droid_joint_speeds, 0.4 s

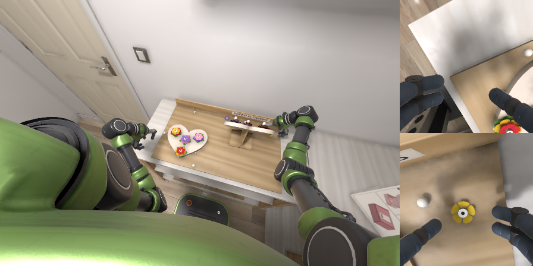R joints 16 36 59 39 -97 86, 673 -316 47, 3 -2 -100, -15 -99 2, 62, tips 0 -40 139, 12 39 140, -12 39 140. L joints 46 -6 128 41 -106 121, 355 406 111, 0 0 -100, 86 -50 0, 53, tips 0 36 133, 12 -34 134, -12 -35 135. Torso joints 621. Base. Camera 99 19 811, 49 14 -86, 28 -96 0

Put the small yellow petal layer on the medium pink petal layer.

[-0.01, 0.01, -0.02, 0.00, 0.01, 0.01, 0.51, 0.000, 0.000, 0.000, 0.000, 0.000, 0.000, 0.000, 0.000, 0.000, 0.00, 0.00, 0.00, 0.00, 0.00, 0.00, 0.57, 0.000, 0.000, 0.000, 0.000, 0.000, 0.000, 0.000, 0.000, 0.000, 0.000, 0.000, 0.000, 0.000]
